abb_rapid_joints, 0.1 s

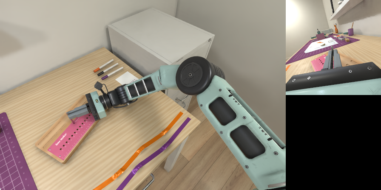R joints 25 80 38 71 66 60 39, 883 50 832, 26 97 0, 97 -26 0, 5. Torso joints 590. Camera 452 60 1352, 47 -42 -78, -67 -74 -1
MoveAbsJ [24.7,80.2,38.0,70.8,66.3,60.3,38.9], vmax, fine, tool0;
g_MoveTo 4.8;
Set_torso [590.1];

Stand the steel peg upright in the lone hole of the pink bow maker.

MoveAbsJ [24.7,80.2,37.9,70.8,66.3,60.2,38.8], vmax, fine, tool0;
g_MoveTo 29.7;
